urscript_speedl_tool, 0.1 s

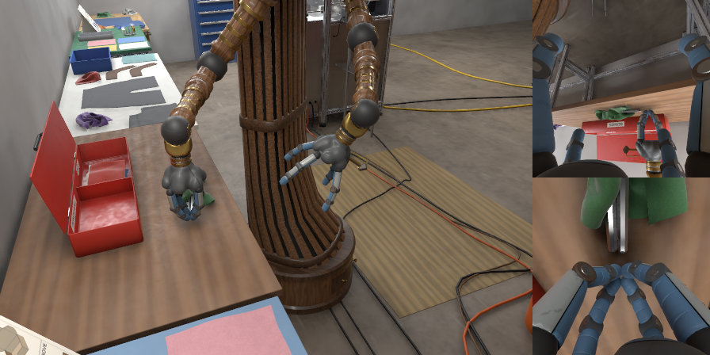R -263 717 1009, 1 100 0, 80 -1 -61, 5, tips 0 -12 179, 13 0 180, 0 13 180, -13 0 179. L 109 656 1085, -57 82 7, 48 40 -78, 195, tips 0 109 179, 110 0 179, 0 -110 179, -110 0 179. Base. Camera 1599, -2 51 86, 100 3 0

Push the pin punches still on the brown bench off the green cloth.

speedl(in_tool([0.000, -0.003, -0.005, -0.06, -0.02, 0.00]), a=5) # right
rq_move(242) # right
set_thumb([0.000, -0.012, 0.000]) # right
set_index([0.016, 0.000, -0.001]) # right
set_middle([0.000, 0.012, -0.001]) # right
set_ring([-0.016, 0.000, -0.001]) # right
speedl(in_tool([0.000, 0.000, 0.000, 0.00, 0.00, 0.00]), a=5) # left
rq_move(0) # left
set_thumb([0.000, 0.000, 0.000]) # left
set_index([0.000, 0.000, 0.000]) # left
set_middle([0.000, 0.000, 0.000]) # left
set_ring([0.000, 0.000, 0.000]) # left
set_base([0.000, 0.000, 0.00])
